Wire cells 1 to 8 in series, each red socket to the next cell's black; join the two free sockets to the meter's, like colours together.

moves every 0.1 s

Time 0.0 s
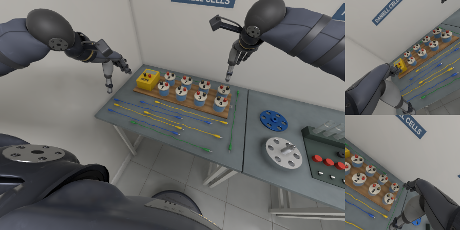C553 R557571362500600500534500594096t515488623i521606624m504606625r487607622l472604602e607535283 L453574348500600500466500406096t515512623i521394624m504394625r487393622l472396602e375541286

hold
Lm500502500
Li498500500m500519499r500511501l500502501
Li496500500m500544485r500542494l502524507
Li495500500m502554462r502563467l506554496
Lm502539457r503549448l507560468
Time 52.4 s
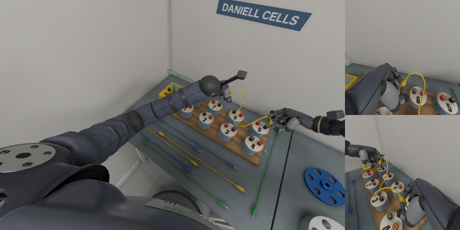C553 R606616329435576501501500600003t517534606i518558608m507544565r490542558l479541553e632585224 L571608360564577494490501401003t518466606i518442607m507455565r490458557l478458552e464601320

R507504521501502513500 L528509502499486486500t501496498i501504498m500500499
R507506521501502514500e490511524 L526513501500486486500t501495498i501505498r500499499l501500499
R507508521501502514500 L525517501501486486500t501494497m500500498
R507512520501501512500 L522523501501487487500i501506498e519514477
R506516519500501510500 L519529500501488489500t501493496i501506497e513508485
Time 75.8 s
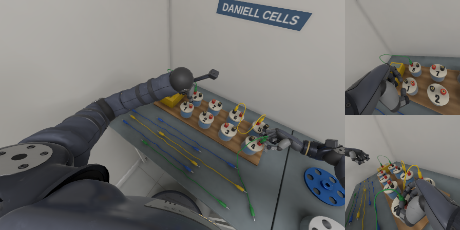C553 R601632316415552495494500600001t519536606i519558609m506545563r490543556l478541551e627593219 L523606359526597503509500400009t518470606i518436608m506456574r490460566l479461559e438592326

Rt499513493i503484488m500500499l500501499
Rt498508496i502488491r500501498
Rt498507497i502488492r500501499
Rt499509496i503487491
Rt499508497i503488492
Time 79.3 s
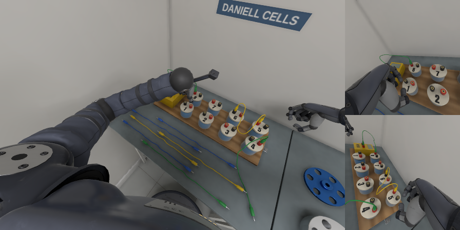C553 R620606323474597498494500600009t518530607i518564608m506543574r490540566l479539560e637572221 L523606359526597502509500400009t518470606i518436608m506456574r490460566l479461559e438592326

B494500487
B488500471
R501499496 L501499497 B482501456
B478501445
L502498497 B474501437
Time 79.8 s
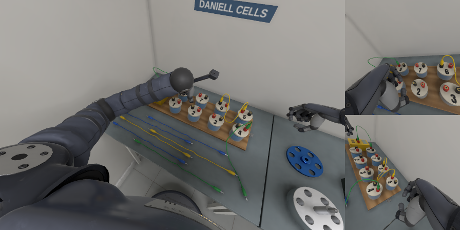C553 R620606323474597498494500600009t518530607i518564608m506543574r490540566l479539560e637572225 L523606359526597502509500400009t518470606i518436608m506456574r490460566l479461559e436592326

B471502432
R499499499 B470502427
B470502428
B472502432
B475502438
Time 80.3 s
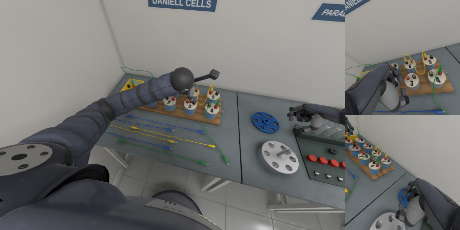C552 R621606322474597498494500600009t518530607i518564608m506543574r490540566l479539560e637572226 L523606359525597503509500400009t518470606i518436608m506456574r490460566l479461559e436592326

R499500502 B479501448
B483501461
R498501503 L498501502 B489501474
B495500488
R499501503 L498501502
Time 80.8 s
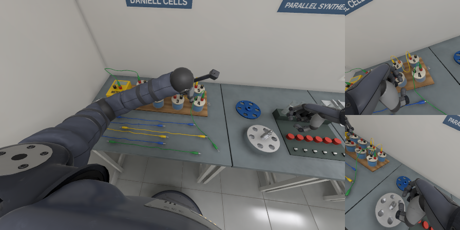C552 R620606323474597499494500600009t518530607i518564608m506543574r490540566l479539560e637572221 L523606359525597503509501400009t518470606i518436608m506456574r490460566l479461559e438592327

hold
hold
hold
hold
L508501491500502500500 B500500500
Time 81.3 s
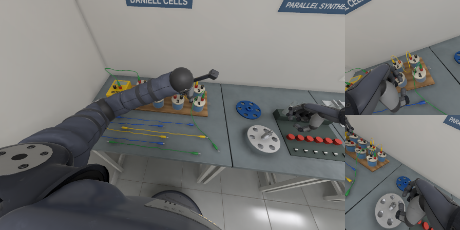C553 R620606323474597498494500600009t518530607i518564608m506543574r490540566l479539560e637572221 L523606359525597503509500400009t518470606i518436608m506456574r490460566l479461559e438592326

L515503483500506499500
L520506478500512498500
L522509476500516497500
L522512475499518497500
L522514475499519497500
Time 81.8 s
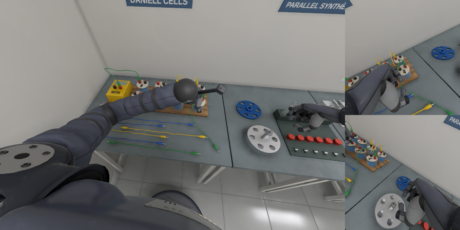C553 R620606323474597498494500600009t518530607i518564608m506543574r490540566l479539560e637572221 L534611346529596495483500401009t518470606i518436608m506456574r490460566l479461559e441595324

L521517477499519497500
L520519478499519496500e496506495
L519520479499519496500
L518521480499519497500
L518522480498518497500
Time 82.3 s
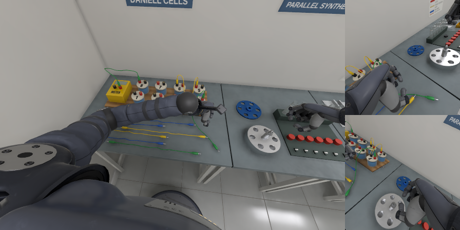C553 R620606323474597498494500600009t518530607i518564608m506543574r490540566l479539560e637572221 L545621334530594483450500414009t518470606i518436608m506456574r490460566l479461559e440599321

L517523481498518497500
L516525481498519497500
L516526482498519497500
L515527484498518497500
L514528485498518498500
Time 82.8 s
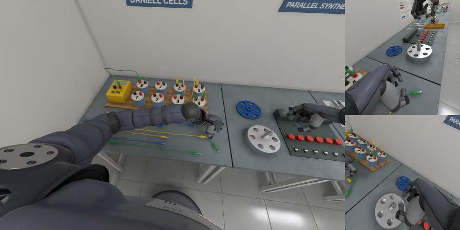C553 R620606323474597498494500600009t518530607i518564608m506543574r490540566l479539560e637572221 L554635324526591469423500436009t518470606i518436608m506456574r490460566l479461559e442602319

L513530486497518498500
L511532489497517498500
L507529493498511499500
L503522496500505499500
L501513498e501501499
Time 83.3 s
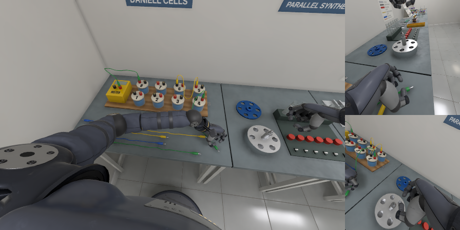C553 R620606323474597498494500600009t518530607i518564608m506543574r490540566l479539560e636572221 L558650319521590461411500454009t518470606i518436608m506456574r490460566l479461559e446604318

L500506499
hold
hold
hold
L500508501500500501500
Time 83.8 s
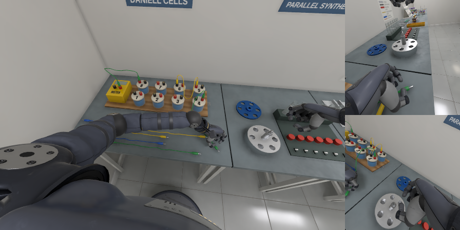C553 R620606323474597498494500600009t518530607i518564608m506543574r490540566l479539560e637572221 L558651319521590462412500453009t518470606i518436608m506456574r490460566l479461559e446604318

L499516501
L499517500
L499515500
L500511500
L500508500
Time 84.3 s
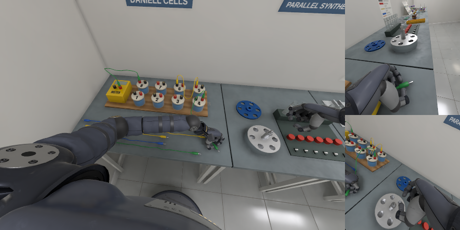C553 R620606323474597498494500600009t518530607i518564608m506543574r490540566l479539560e637572221 L558658320520590461411500453009t518470606i518436608m506456574r490460566l479461559e447606316

L500505500
L500503500
hold
Lt500496500i500504500
Lt500495500i500505500
Li500505500
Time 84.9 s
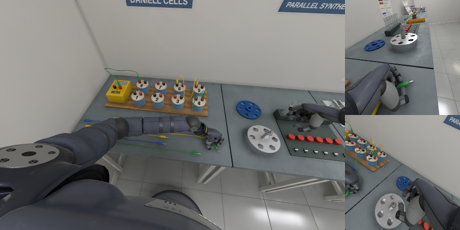C553 R620606323474597498494500600009t518530607i518564608m506543574r490540566l479539560e637572221 L558659320520590462412500453004t518467606i518439608m506456574r490460566l479461559e448606316

Li501505500
Lt500502499i500501499
Lt500499498i500504497m500500498r500500498l500500499
Lt501495497i501505497m500500497r500500497l500500497
Lt500497499i500502499m500500497
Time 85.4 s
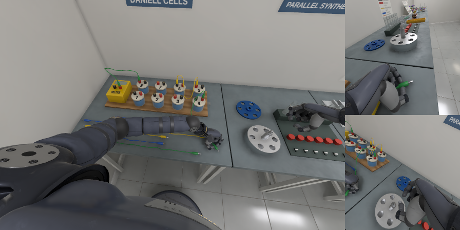C553 R620606323474597498494500600009t518530607i518564608m506543574r490540566l479539560e637572221 L558660320520590461412500453002t518466605i519442607m507456572r490460564l479461558e448606316

L500500500i500502500m500500497r500500497l501500497
Lm500500497r500500497
Lm500500497r500500497l500499498
Lm500500497l500499498
hold
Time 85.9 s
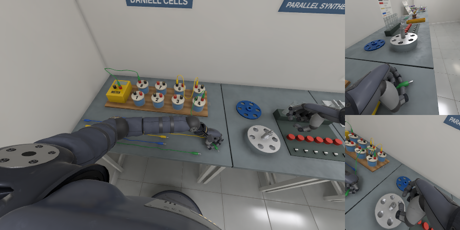C553 R620606323474597498494500600009t518530607i518564608m506543574r490540566l479539560e637572221 L558659320520590461412500453002t518466606i518442607m507456567r491460560l479460554e448606316

R499500501 L500499501m500499498r499499499l500499499
R496500505 L500494504
R493499510501500499500 L499486509
R489499516501501498500 L499478515501501501500t501497499i501504498r500499499
R485499520500502497500 L498473521504501502500
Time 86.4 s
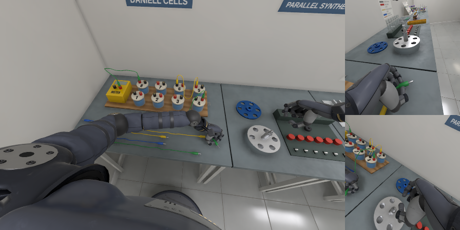C553 R617606328476597499495499600009t518530607i518564608m506543574r490540566l479539560e636574225 L557653324519591462411499454002t518466606i518442608m507455565r490459559l478459553e447604318

R482499523500502496500 L498470524509500504500
R482498525500502495500 L498470525514500507500
R482498525500502494500 L499470525517500509500
R482498524500502494500 L499472525517500509500t500496499
R482497523501502495500 L498473527517500509500t500497499i500503499
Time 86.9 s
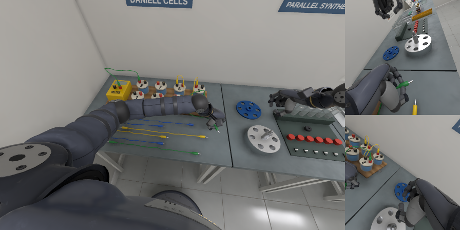C553 R607605341485599500498500600009t518530607i518564608m506543574r490540566l479539560e632577239 L556638339506599488411500454002t518466606i519442608m507455565r490458558l478459553e450594326

R482496523501503495500 L498474529517500509500
R483496524500503494500 L498476529517500509500
R483495524500502494500 L498478530517500508500e510477511
R483494524500502495500 L497480532517500508500
R482494523500502495500 L497482533517500509500
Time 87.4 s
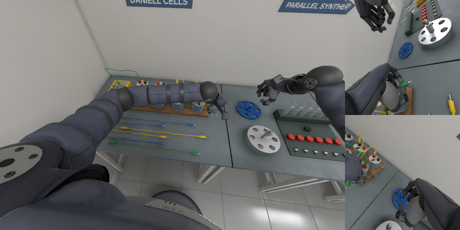C553 R599603354494600500503500600009t518530607i518564608m506543574r490540566l479539560e626577254 L554626357489598519411500453002t518466606i518442608m507455565r490458558l478459553e456582332

R482494523500502494500 L497485533517500509500
R483493523500503494500 L498487535517500509500
R483494523500503494500 L498490536517500509500
R483495523500502495500 L497492537517500508500t500496498i501504498
R482496523500502495500 L497495537517500508500r500499499l500500499
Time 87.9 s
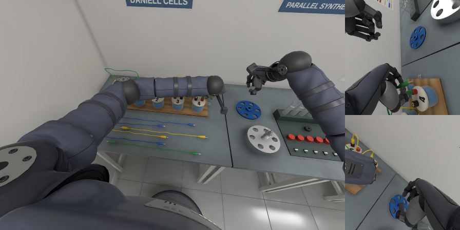C553 R590600366505600500507500600009t518530607i518564608m506543574r490540566l479539560e617575269 L551619377474584548412500453002t518466606i518442608m507455565r490458558l478459553e462575334

R482495524500503494500 L497498537517500509500
R482496524500502494500 L497501537517500509500i501505498m500500499e512494500
R483497524500502495500 L497502537518501508500t501495498m500500498r500499499l500500499e512494500
R483498523499502495500 L497501538518501508500t501494497i501506497e513498498
R482498523499502495500 L497503537517500508500t501493497i501507496r500500499l500499499
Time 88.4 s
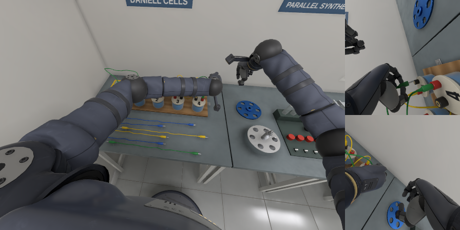C553 R580598379514599498511500599009t518530607i518564608m506543574r490540566l479539560e604570283 L549619399462559571412500453002t518466606i519443608m507455564r490457557l478459552e469572334

R481498524500502495500 L497506538515500507500t500492497i501508496m500500499
R482498525500502496500 L497508538513500506500
R485499521500501497500 L498511529508500504500
R489500515 L499512518504501502500r500499499
R495500507 L500508508
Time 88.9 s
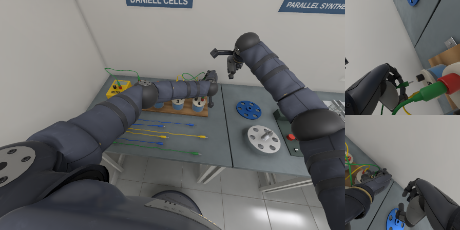C553 R573598389520598497513500599009t518530607i518564608m506543574r490540566l479539560e590565292 L548623414458543580411500453001t517465606i518443608m507455563r490457556l478458551e478575330

R498499503 L500503503t501495498i501505498
L500501500t501497499i501504499
Li501504498m500500501r500501501l501501501
Lm500500502
Lr500501501
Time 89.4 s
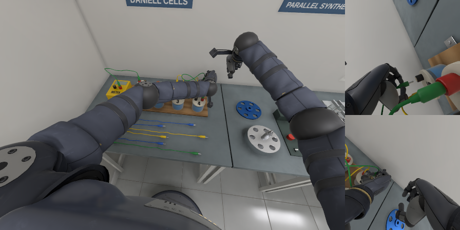C553 R573598390520598498513500599009t518530607i518564608m506543574r490540566l479539560e589565293 L548623415458544580411500454002t518466607i519443608m507455564r490457557l478459552e479576330

hold
hold
L501502500t500495497
L502503501i500505497m500500499
L502503500r499499499l500499499
L501503500
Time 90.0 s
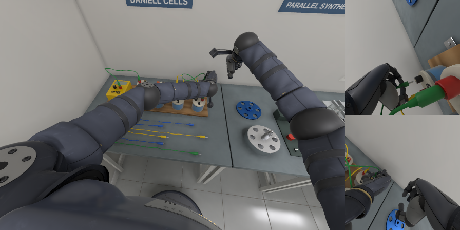C553 R573598390520598498513500599009t518530607i518564608m506543574r490540566l479539560e589565293 L548625415458544580411500454002t517466606i518443608m507455564r490457557l478459552e480576329

L500503500i501505498m500500499
L500503500501500500500
L500503500
L500503500
L500502500
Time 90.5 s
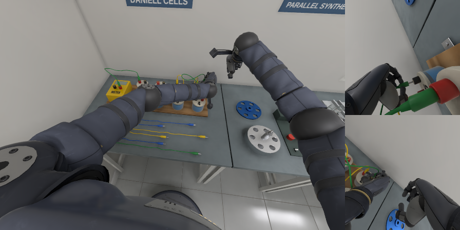C553 R573598390520598498513500599009t518530607i518564608m506543574r490540566l479539560e589565293 L548626415458543580411500454002t517466606i519443608m507455563r490457556l478458551e481577329

L500502499
hold
hold
hold
hold
hold
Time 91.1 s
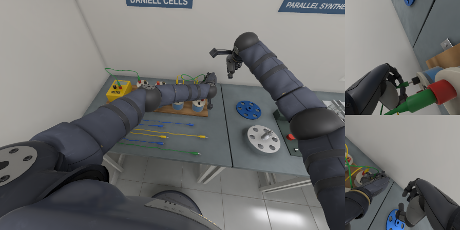C553 R573598390520598498513500599009t518530607i518564608m506543574r490540566l479539560e589565293 L548627415458543580411500454002t517466606i519443608m507455563r490457556l478458551e481578329

L500501500t501493497i501508496
L499502499t501490496i502510495
L499503499i502510494
L499505500t502489495i502511494
L499508500t502487493i503513492
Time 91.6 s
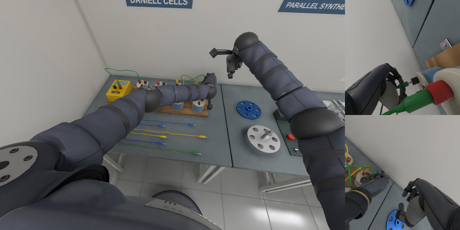C553 R573598390520598498513500599009t518530607i518564608m506543574r490540566l479539560e589565293 L548628415458543580411501454001t517465606i518443608m507455563r490457556l478458551e481578329

L498511500t502485492i503515491
L498513500t503483491i504516490
L498512500t503481490i504518488
L497514499t505480488i505520486
L496517500t505480488
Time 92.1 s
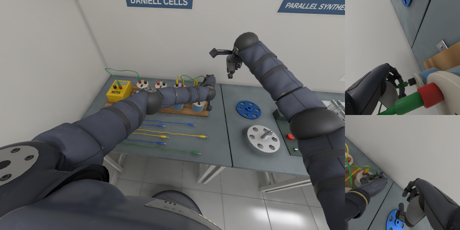C552 R573597390520598498513499599009t518530607i518564608m506543574r490540566l479539560e589565294 L548630415459542581411501454000t516464605i518443608m507455563r490457556l478458551e482580328

hold
hold
L498509500
L499506500
L500504500
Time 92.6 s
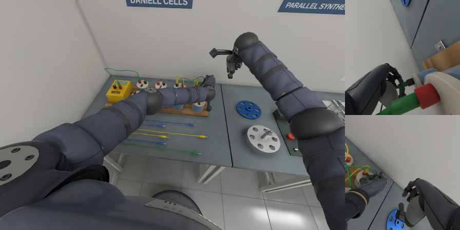C553 R573598390520598498513500599009t518530607i518564608m506543574r490540566l479539560e589565293 L548631415458543580411501454000t516464605i518443608m507455563r490457556l478458551e482580328

L500503500
L500503500
hold
L500503500
hold
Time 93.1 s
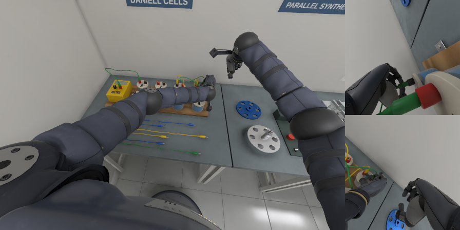C553 R573597390520598498513500599009t518530607i518564608m506543574r490540566l479539560e589565293 L548631415458543580411501454000t516464606i518443608m507455563r490457556l478458551e482580328

hold
L500500500t503483490i504517489m500500499r500500499
L500498500t502489494i502511493
L500497500t501496498i501504498m500499500
L500496500t500501500i500499500m500500501r500500501
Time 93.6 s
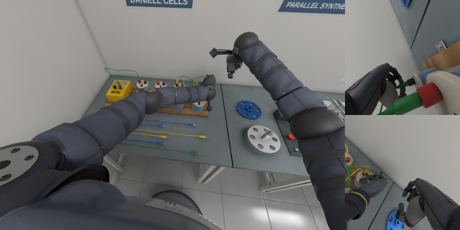C553 R573598390520598498513500599009t518530607i518564608m506543574r490540566l479539560e589565293 L548630414458543580411500454002t517465606i518443608m507455563r490457556l478458551e481580327

L502491495t500502500i500498500e498493504
L504484490t499503500i499497500
L503478490t499504500i499496500
L499474492499499500500t500502500i499495500m500501505r500501502l500502504
L492467486497499499500t501501500m500502507r500503504l500501503
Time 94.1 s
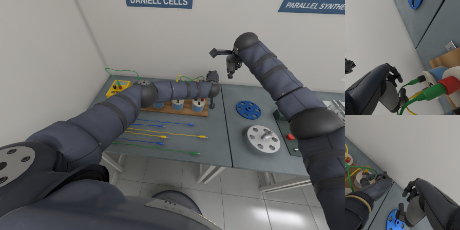C553 R573598390520598498513500599009t518530607i518564608m506543574r490540566l479539560e589565293 L549620410458544580412500453008t516469606i518437608m507456566r490458558l478459553e477575331

L487464475494500497500m500501507r500501503l501502505
L481468465490500494500m500500506r500503504l501500503e459483515
L478477458486500493500r500502503l500500503e459486511
L476486454483500492500r500501503l500500502e460492507
L476491452483499492500
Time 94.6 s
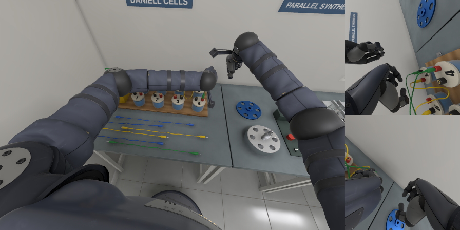C553 R573598390520598498513500599009t518530607i518564608m506543574r490540566l479539560e589564293 L539607389465565568411501454008t517470606i517436608m507457573r490461563l478460558e456568337

L475495452483499492500r500500502l501500501
L475497452483500492500r500500502l501500501
L475498452483500492500r500499501e465502496
L475499451483499492500r500499501l500501501e467501495
L475499451482499492500e467503493
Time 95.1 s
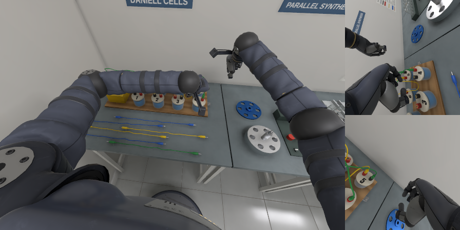C553 R573598390520598498513500599009t518530607i518564608m506543574r490540566l479539560e589565293 L526606362477586545411501454009t517470606i517436608m507457574r490460566l479461559e437569336

L475500451482500492500e467504491
L475500452483500492500e467504489
L476500454485499493500e470503489
L481500462490499496500e478500492
L486501471495500498500e486500494
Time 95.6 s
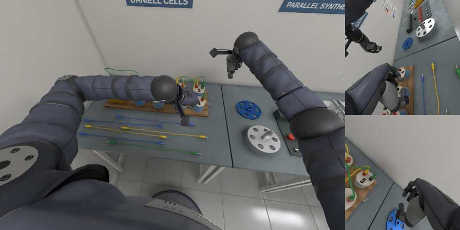C553 R573597390520598498513500599009t518530607i518564608m506543574r490540566l479539560e589565293 L515606338488596524411501454009t517470606i517436608m507457574r490460566l478461559e421570330

L493501484e494502496
hold
hold
hold
B500500501
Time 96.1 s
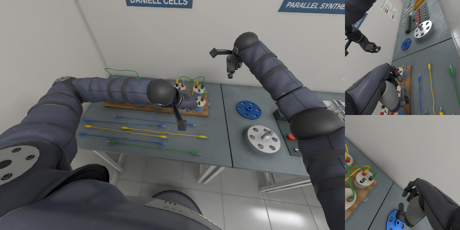C553 R573598390520598498513500599009t518530607i518564608m506543574r490540566l479539560e589565293 L514606336488597523411500454009t517470606i517436608m507457574r490460566l478461559e419571329

B500500511
B500500529
R498500500 L498500500 B500500546
R495499501 B500500552
B500500548
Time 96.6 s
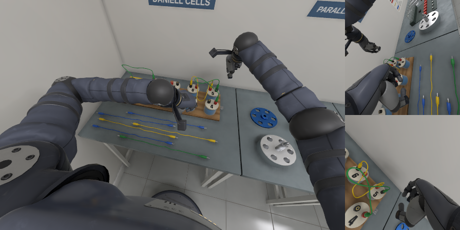C553 R572598390520598498513500599009t518530607i518564608m506543574r490540566l479539560e591565291 L513606336488597523411500454009t517470606i517436608m507457574r490460566l478461559e421571330

B500500533
B500500514
R506501498 L505499499
L504500499
L501500500
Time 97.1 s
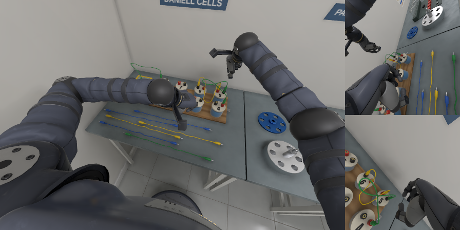C553 R572598390519598498513500599009t518530607i518564608m506543574r490540566l479539560e588565293 L513606336488597523411500454009t517470606i517436608m507457574r490460566l478461559e418571329

hold
hold
hold
hold
hold
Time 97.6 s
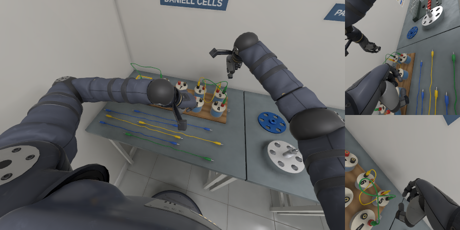C553 R572598390520598498513500599009t518530607i518564608m506543574r490540566l479539560e589565293 L514606336488597523411500454009t517470606i517436608m507457574r490460566l478461559e419571329

hold
R495501491 L489500506500499500500
R490503481500501499500 L477501514501497501500
R486508472499502496500 L466504521503492502500
R483514467499502494500 L458507526504488502500
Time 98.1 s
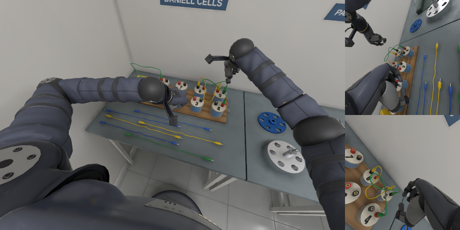C553 R568600381523597497515499599009t518530607i518564608m506543574r490540566l479539560e593569290 L503608343484596524415500447009t517470606i517436608m507457574r490460566l478461559e411569326

R482520466498502493500 L454511528505485503500
R483525467498503493500 L454515529505484504500
R484528469498503493500 L455518528505484504500
R486531471498503493500e499515494 L456521528504484504500e480495484
R486532473498503493500 L457523527504485505500
